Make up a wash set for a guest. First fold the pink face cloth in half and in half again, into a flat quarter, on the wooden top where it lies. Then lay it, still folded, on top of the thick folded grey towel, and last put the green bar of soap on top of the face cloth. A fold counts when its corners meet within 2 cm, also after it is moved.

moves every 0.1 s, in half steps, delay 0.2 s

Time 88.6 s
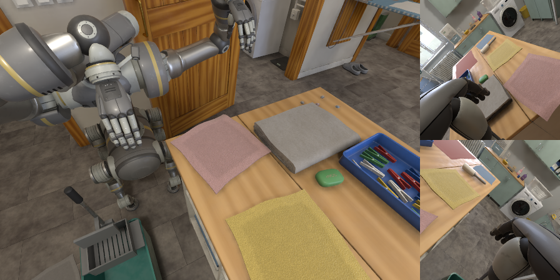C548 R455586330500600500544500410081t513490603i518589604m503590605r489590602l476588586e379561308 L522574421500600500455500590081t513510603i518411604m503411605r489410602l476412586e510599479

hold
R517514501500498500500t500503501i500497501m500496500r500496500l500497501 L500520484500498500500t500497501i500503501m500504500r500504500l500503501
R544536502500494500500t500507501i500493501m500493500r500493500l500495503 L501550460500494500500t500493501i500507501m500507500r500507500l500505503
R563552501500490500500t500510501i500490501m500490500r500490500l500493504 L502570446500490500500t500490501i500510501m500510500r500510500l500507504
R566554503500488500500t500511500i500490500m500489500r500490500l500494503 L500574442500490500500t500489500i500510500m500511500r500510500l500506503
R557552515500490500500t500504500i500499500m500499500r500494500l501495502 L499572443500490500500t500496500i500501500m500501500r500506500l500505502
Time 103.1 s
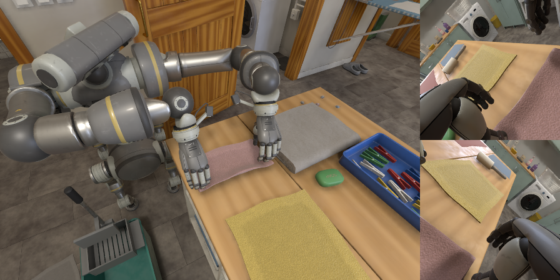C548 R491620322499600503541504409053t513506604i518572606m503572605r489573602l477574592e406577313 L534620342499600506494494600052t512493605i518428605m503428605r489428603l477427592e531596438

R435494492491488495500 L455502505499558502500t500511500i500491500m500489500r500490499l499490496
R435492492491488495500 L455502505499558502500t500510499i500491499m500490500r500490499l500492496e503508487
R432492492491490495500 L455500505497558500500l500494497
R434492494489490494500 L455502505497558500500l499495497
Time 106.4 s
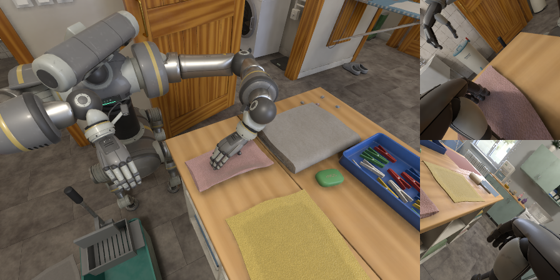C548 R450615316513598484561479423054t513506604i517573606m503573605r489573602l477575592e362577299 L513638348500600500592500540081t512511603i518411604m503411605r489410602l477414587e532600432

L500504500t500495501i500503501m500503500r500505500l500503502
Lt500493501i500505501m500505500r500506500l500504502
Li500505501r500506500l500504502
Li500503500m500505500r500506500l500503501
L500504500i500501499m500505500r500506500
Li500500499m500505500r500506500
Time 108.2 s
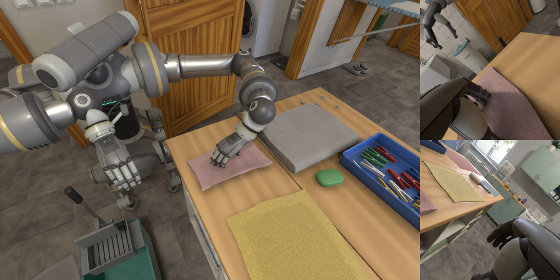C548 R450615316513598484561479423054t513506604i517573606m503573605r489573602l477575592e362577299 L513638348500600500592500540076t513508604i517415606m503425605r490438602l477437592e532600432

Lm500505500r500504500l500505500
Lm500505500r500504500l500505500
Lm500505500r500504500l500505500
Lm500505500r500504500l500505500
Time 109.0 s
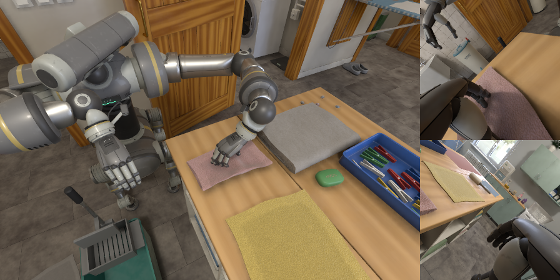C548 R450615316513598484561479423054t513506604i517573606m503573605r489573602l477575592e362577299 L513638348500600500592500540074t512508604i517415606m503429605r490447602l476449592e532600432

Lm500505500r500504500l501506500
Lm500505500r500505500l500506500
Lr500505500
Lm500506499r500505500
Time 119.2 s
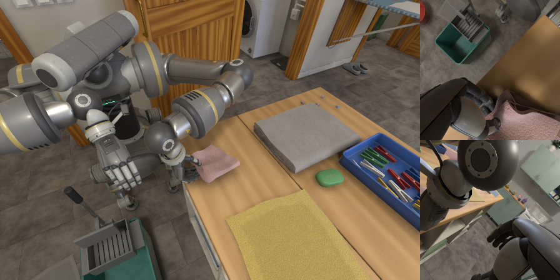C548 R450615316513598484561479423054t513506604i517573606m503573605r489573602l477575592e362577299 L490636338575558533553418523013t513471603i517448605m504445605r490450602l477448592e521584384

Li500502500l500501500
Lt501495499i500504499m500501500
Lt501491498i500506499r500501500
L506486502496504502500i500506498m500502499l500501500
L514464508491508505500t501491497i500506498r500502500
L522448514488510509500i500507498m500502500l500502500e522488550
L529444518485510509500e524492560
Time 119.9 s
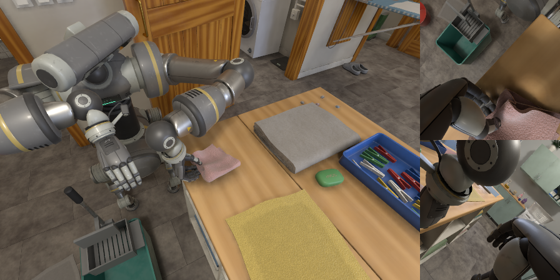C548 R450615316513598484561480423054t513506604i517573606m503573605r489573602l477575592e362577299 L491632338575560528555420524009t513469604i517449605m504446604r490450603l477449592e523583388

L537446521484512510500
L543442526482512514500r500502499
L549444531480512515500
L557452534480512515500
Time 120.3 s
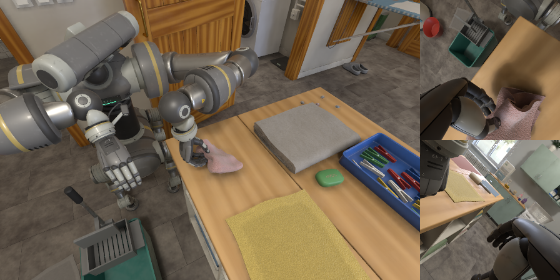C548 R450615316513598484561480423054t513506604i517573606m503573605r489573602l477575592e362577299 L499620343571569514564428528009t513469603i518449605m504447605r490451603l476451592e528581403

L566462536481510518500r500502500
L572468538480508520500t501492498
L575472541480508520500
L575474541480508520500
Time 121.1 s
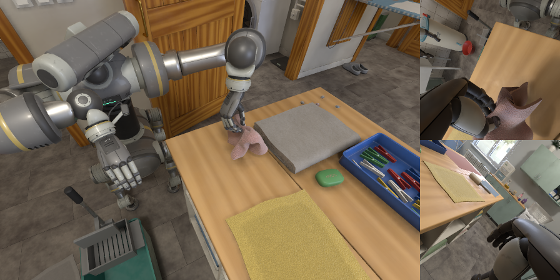C548 R450615317513598484561479423054t513506604i517573606m503573605r489573602l477575592e362577299 L523608357553584485582455535007t513468603i518448606m504447604r489452603l476452592e530589439

Li500508498
hold
L500498500
hold
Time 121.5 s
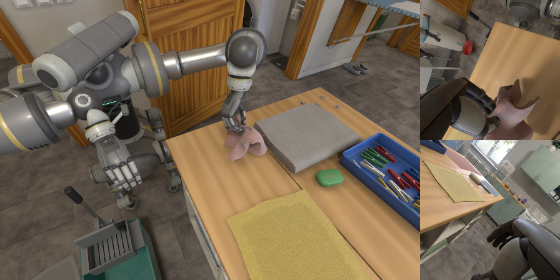C548 R450615316513598484561479423054t513506604i517573606m503573605r489573602l477575592e362577299 L523608356553584485582454535007t513468603i518448606m504447604r489452602l476452592e530589439

L500500500
hold
hold
hold
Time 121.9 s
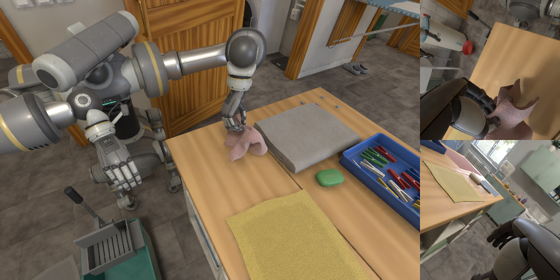C548 R450615316513598484561479423054t513506604i517573606m503573605r489573602l477575592e362577299 L523608356553584485582454535007t513468603i518448606m504447604r489452602l476452592e530589439

hold
hold
hold
hold
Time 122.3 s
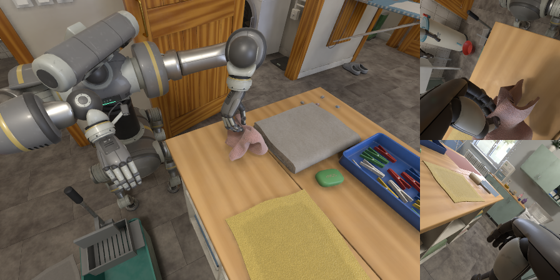C548 R450615316513598484561479423054t513506604i517573606m503573605r489573602l477575592e362577299 L523608356553584486582454535007t513468603i518448606m504447604r489452602l476452592e530589439

hold
hold
hold
hold
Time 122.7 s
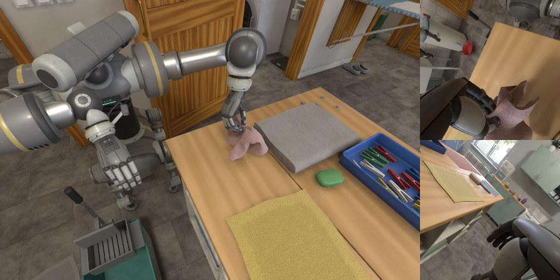C548 R450615316513598484561479423054t513506604i517573606m503573605r489573602l477575592e362577299 L523608356553584486582454535007t513468603i518448606m504447604r489452602l476452592e530589439

hold
hold
hold
hold
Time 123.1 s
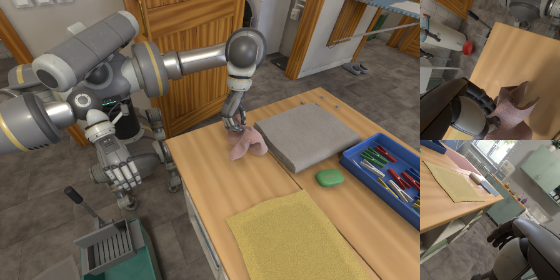C548 R450615316513598484561479423054t513506604i517573606m503573605r489573602l477575592e362577299 L523608356553584486582454535007t513468603i518448606m504447604r489452602l476452592e530589439

hold
hold
hold
hold
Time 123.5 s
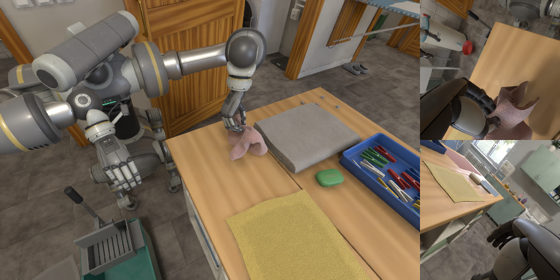C548 R450615316513598484561479423054t513506604i517573606m503573605r489573602l477575592e362577299 L523608356553584486582454535007t513468603i518448606m504447604r489452602l476452592e530589439

hold
hold
hold
hold
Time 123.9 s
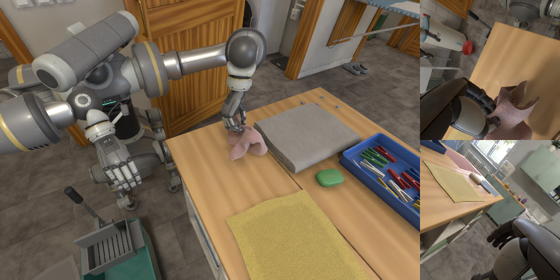C548 R450615316513598484561479423054t513506604i517573606m503573605r489573602l477575592e362577299 L523608356553584486582454535007t513468603i518448606m504447604r489452602l476452592e530589439

hold
hold
L486522492503500492500e501504488
L474542482508498486500e505506474
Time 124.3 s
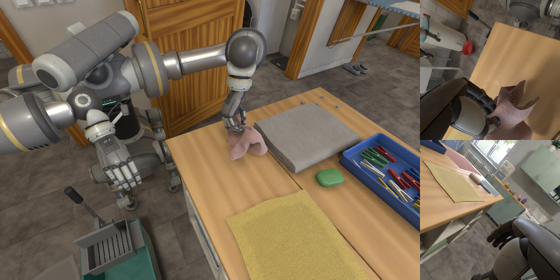C548 R450615316513598484561479423054t513506604i517573606m503573605r489573602l477575592e362577299 L523608356553584486582454535007t513468603i518448606m504447604r489452602l476452592e530589439

L463542473510498485500
L457532471508500486500
L451526469507500488500m500502500
L449526468509498489500
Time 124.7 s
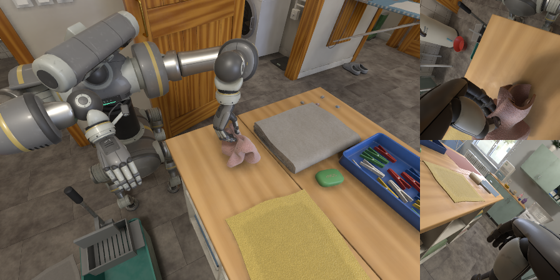C548 R450615316513598484561480423054t513506604i517573606m503573605r489573602l477575592e362577299 L516616351562578491576444533008t513468603i518449606m504448604r489453602l476452592e531589431

L452528467510498487500
L455530467510498487500i500508497
L454532469511498486500e491494421
L454536469514496486500e487498416
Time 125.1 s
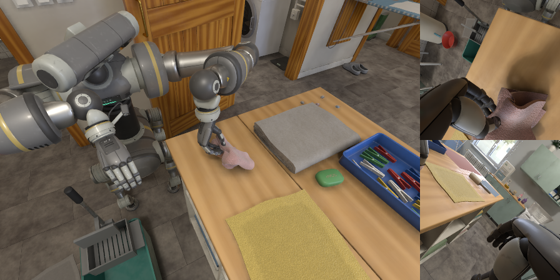C548 R450615316513598484561479423054t513506604i517573606m503573605r489573602l477575592e362577299 L506622344569573498570435529007t513469603i518449605m504448604r489453602l476452592e531585416

L455540470514496486500i499507498
L458542472514496483500
L460544473512496481500
L464542474514496483500
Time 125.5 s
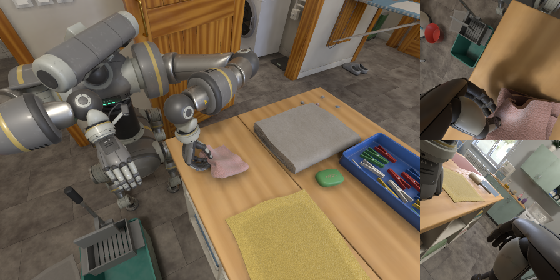C548 R450615316513598484561479423054t513506604i517573606m503573605r489573602l477575592e362577299 L496630338577564507561424524007t514469604i518450605m504449604r489453602l476452592e527584397

L478526486509498489500r500501500
L492508494
L500500500
hold
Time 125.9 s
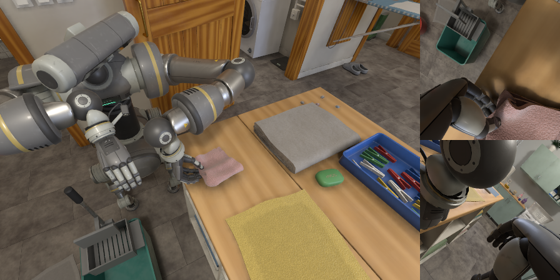C548 R450615316513598484561480423054t513506604i517573606m503573605r489573602l477575592e362577299 L492636335582556512553418520007t513469604i518450605m504449604r489453602l476452592e522584387

hold
hold
Lt500490497
hold
L502500501
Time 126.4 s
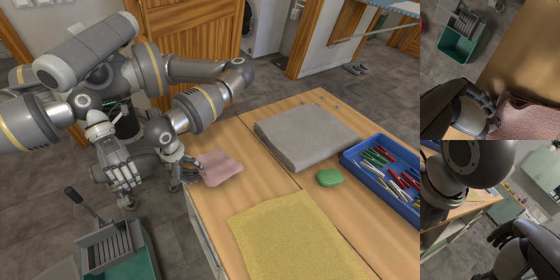C548 R450615316513598484561479423054t513506604i517573606m503573605r489573602l477575592e362577299 L492636335582556512554418520007t513469604i518450605m504449604r489453602l476452592e522584387

Li500508498r500501500l500501500
Lm500502500
hold
Lt500489496m500502499r500502500
Rt500502500m500499500 Li499508497m500502499l501501500
Rt500505500i500497500m500496500r500496500l500497500 Lt500492498i499505498m500500499r500499500l500499500
Rt500509500i500494500m500492500r500493500l500494500 Lt499502499i500498499m500495500r500493500l499492501
Rt500506500i500491500m500490500r500490500l499491500 Lt499511501i500491500m500491501r500487500l500487500
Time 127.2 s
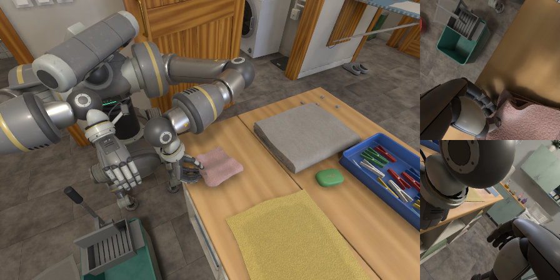C548 R450615316513598484561479423053t513507604i517573606m503572605r489573602l477574592e362577299 L492636335582556512554418520007t513469604i518450606m504449605r489454603l477453592e523584387

Rt500504500m500495500r500495500l499493499 Lt499513501i500490500m500492501r501490499l500490500
Rt500503500i500495500m500495500r500495500l500500499 Lt500511501i500492500r501492499l501492500
Rt500503500i500496500l500499499 Lt500505500m500496500r500495500
Rt500504500m500498500l500498500 Li500499500
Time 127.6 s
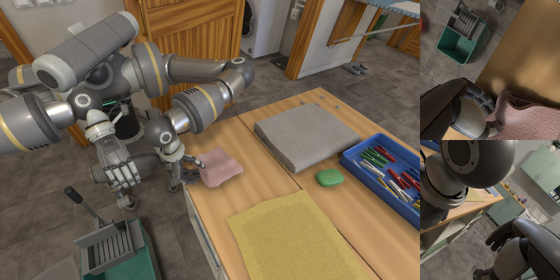C548 R450615316513598484561479423037t513514604i517564606m503563605r489564603l477564592e362577299 L492635335582556512554418520025t512479605i518441606m504442605r490443602l476441592e523584387

Rt500504500i500496500m500499500 Lm500496501
Rt500499500i500499500l500499500 Lm500495501
Rt500501500i500501500 Li500501500
R491500495 L488498496499498502500t500503500i500497500m499491501r500497500l500496499e496506492
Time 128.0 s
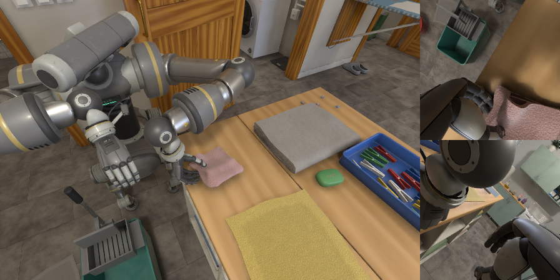C548 R450615316513598484561479423029t513518604i517559606m503560605r489561603l477563592e362577299 L492635335582556512554418520029t513482605i518439605m504442605r489439602l477438592e523584387

R480500490t500501500 L470494489499498504500t500504500i500496500m499489501r500496500l500495499e490504480
R473500486 L460490486499500507500l500496500
R473502486 L461488488498500509500t501500500i500501500m500495500r500501500l500501500
R474500487 L472476491494498513500t500502500i500499500m500495500r500499500l500499500
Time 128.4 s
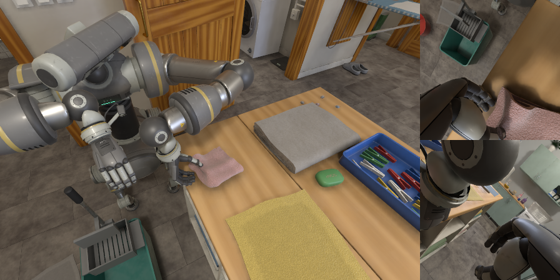C548 R446615315513598484561479423030t513518604i517561606m503560605r489561603l477563592e357578299 L486634333580559512556420521038t512485605i518436606m503433606r489435602l477433592e521584384

R473498489 L479462494494498521500m501501500
R481498492 L488454496494498523500m501503500
R491500495 L492452497493496525500e511494524
L497466498495498519500e509502517
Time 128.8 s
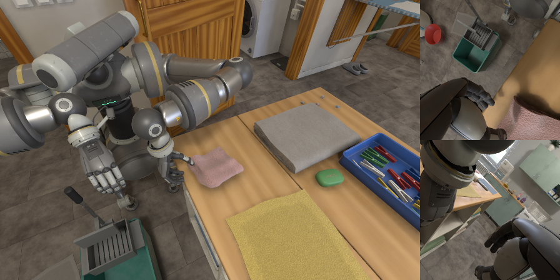C548 R441615312513598484561479423030t513518604i517561606m503560605r489561603l477563592e350579299 L481627331571570510566429525041t513487605i518435606m504432606r489435602l477433592e521582385

L500486500498500509500m500501500
hold
L500500500
hold
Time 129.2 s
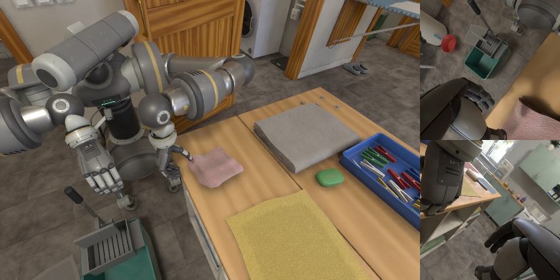C548 R441615312513598484561480423030t513518604i517561606m503560605r489561603l477563592e350579299 L481623331564576509572436527040t512487605i518435606m504434606r489434602l477433592e522582387

hold
hold
L498500499
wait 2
L500502500
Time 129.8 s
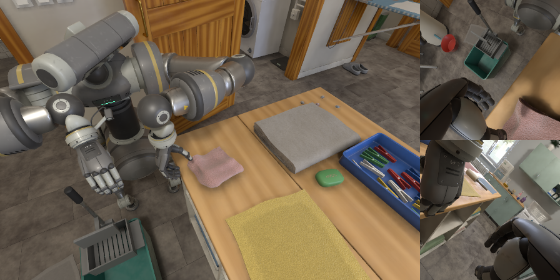C548 R441615312513598484561479423030t513518604i517561606m503560605r489561603l477563592e350579299 L480623331564576509572436527040t512487605i518435606m504434606r489434602l477433592e522582387

hold
L500502503500498503500t500497500i500503500m500503500r500503500l500503500
L504502514500494516500t500495500i500505500m500506500r500505500l500506500
L510504526500492526500t500495500i500505500r500505500
R502500501 L513506528499490530500t500495500i500506500m500506500r500506500l500506500
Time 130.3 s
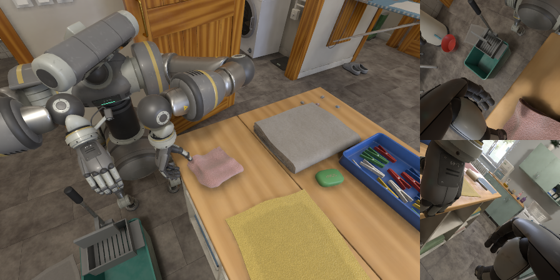C548 R441615312513598484561479423030t513518604i517561606m503560605r489561603l477563592e350579299 L480623331563577510573437528037t513486605i518436606m504436606r489436602l477434592e523583389

L510508526501490528500t500495500i500506500m500506500r500506500l500505500
L511512521500492523500t500495500i500506500m500506500r500506500l500505500
L514514518498496519500t500495500i500506500m500506500r500506500l500505500
R500500500 L514518514498498516500t500495500i500506500m500506500r500506500l500505500
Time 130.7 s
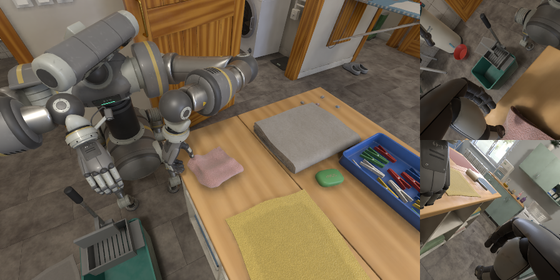C548 R441615312513598484561479423030t513518604i517561606m503560605r489561603l477563592e350579299 L482625337544589514582454534024t513480605i518444606m504443606r489443602l477442592e528587400

L514520511500498513500t500495500i500506500m500506500r500506500l500505500
L514518511501498508500t500495500l500505500e509520525
L517514511499500507500t500494500e505518519
L518508509t500495499i500503499m500502499
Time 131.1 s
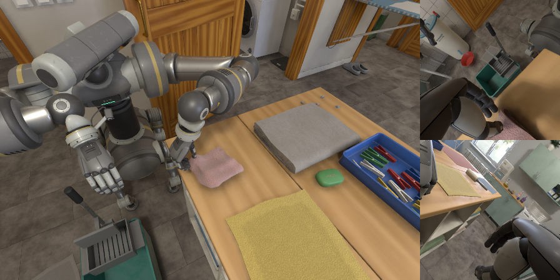C548 R441615312513598484561479423030t513518604i517561606m503560605r489561603l477563592e350579299 L485629340534593514586463536011t513474605i518451606m504451606r489451603l477448592e530591407

L518504506t500498500i500501500m499500500r500504500l500505500
L518502506t500499500i500499500r500500499l501500500
L519502508i500499500r500499500l501499500
L519502508r500498500
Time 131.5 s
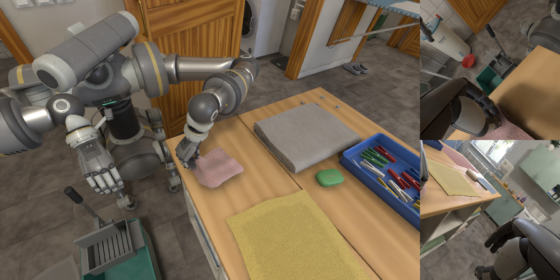C548 R441615312513598484561479423030t513518604i517561606m503560605r489561603l477563592e350579299 L489631342532594513587466536004t513469605i518453605m503452605r489454603l476453592e531593411

L515502507l500499500
L508500503
hold
L500500500
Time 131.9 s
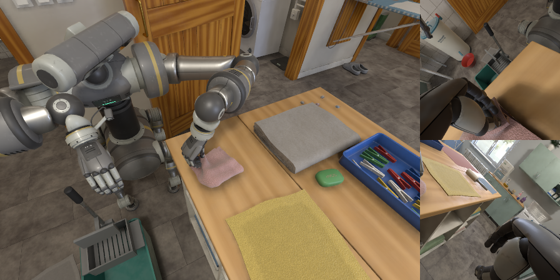C548 R441615312513598484561479423030t513518604i517561606m503560605r489561603l477563592e350579299 L492631344532594513587466536004t513469605i518453605m503452606r489452602l477451592e531593414

hold
L498494499499498502500t500502500i500498500m501498500r500498500l500498500
L495476496498498506500t500506500i500494500m501495500r500494500l500494500
L498460496494500511500t500502500i500498500m500499500r500498500l500498500
L514462501489498517500t500504500i500496500m500497500r500497500l500497500
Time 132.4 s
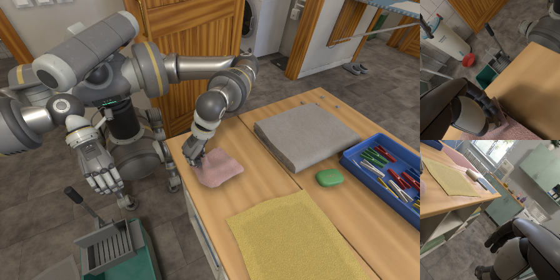C548 R441615312513598484561480423030t513518604i517561606m503560605r489561603l477563592e350579299 L492629343530595513587468537008t513471605i518450605m504450606r489450602l477448592e531593414

L534470509486496522500t500506500i500495500m500495500r500495500l500495500
L547476514482496526500t500509500i500491500m500491500r500492500l500492500
L553480516479494530500t500508500m500492500r500492500l500492500
L555484518479494530500
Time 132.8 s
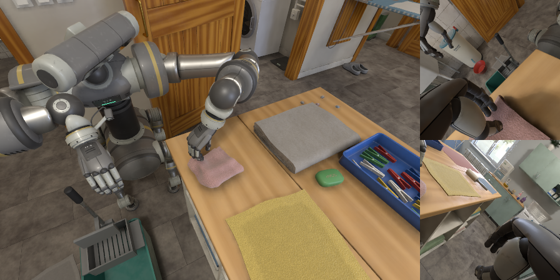C548 R441615312513598484561479423030t513518604i517561606m503560605r489561603l477563592e350579299 L497622345514599502590486541021t513477605i518444605m503444606r489444602l477442592e532593423

L555488518479494530500t500500499i500501500m500500499r501500500l499500500
L553498514479494530500t500502500i500498500m500498500r500498500l500498500
L551508512481494528500t500503500i500497500m500497500r500497500l500497500
L550516511481494528500i500496500
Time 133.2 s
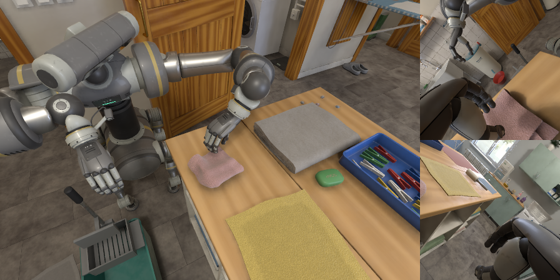C548 R441615312513598484561479423030t513518604i517561606m503560605r489561603l477563592e350579299 L508619348492599486588513545029t513481604i518441605m503440605r490440602l476438592e531597437

L549518513479492530500
L549520513479492530500
L549520513481494528500
L548520510481494528500
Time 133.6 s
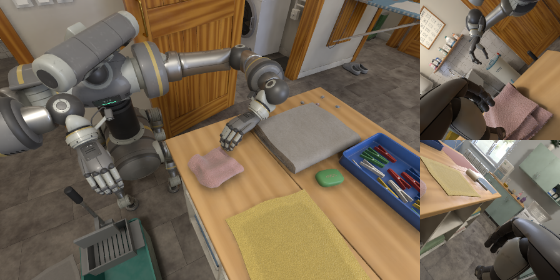C548 R441615312513598484561479423030t513518604i517561606m503560605r489561603l477563592e350579299 L519623350472591470580539546035t512484604i518437605m503437605r489436602l477435592e529599445

L541518509483494525500
L523512506490496515500
hold
hold
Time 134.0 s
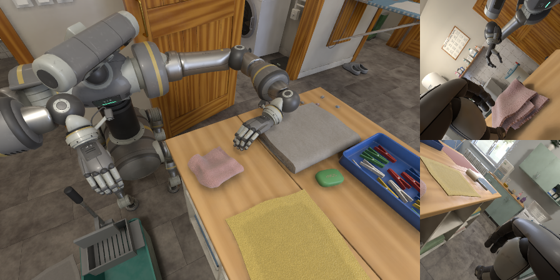C548 R441615312513598484561479423030t513518604i517561606m503560605r489561603l477563592e350579299 L526626352459581459570557543035t512484604i518437605m503437605r489436602l477435592e529601447

L467506500503508500500
L436516501507518501500
L426520500508520499500
L433520501507518501500
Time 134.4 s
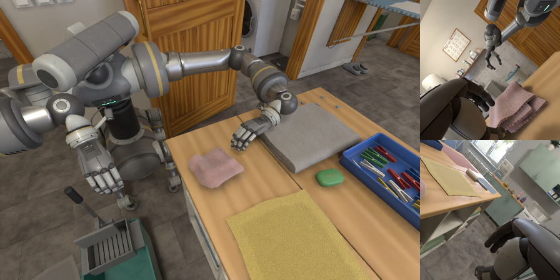C548 R441615312513598484561479423030t513518604i517561606m503560605r489561603l477563592e350579299 L520628352456582463572557540035t512484604i518437605m503437605r489436602l477435592e529601446

L452520500504512501500
L472524501503506500500
L483522502
L489516504
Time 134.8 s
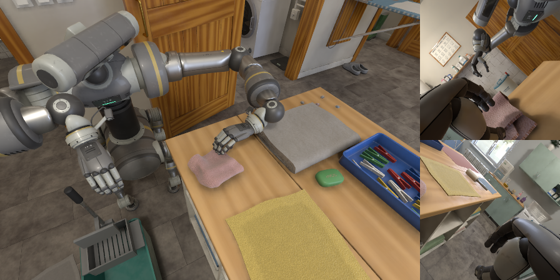C548 R441615312513598484561479423030t513518604i517561606m503560605r489561603l477563592e350579299 L509633352453583471576555535035t512484604i518437605m503437605r489436602l477435592e529602445

L491510508
L491504511
L492502514
L492502514
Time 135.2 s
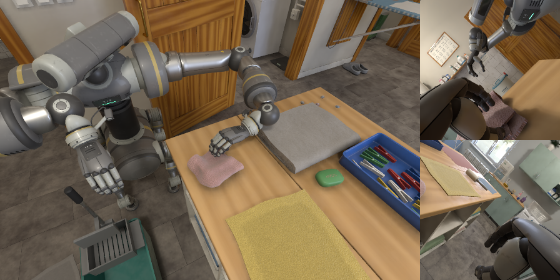C548 R441615312513598484561479423030t513518604i517561606m503560605r489561603l477563592e350579299 L506635354453583471576555535035t512484604i518437605m503437605r489436602l477435592e529602447

L492500514t501501500
L490500513
L494500508
L498500503t501502501
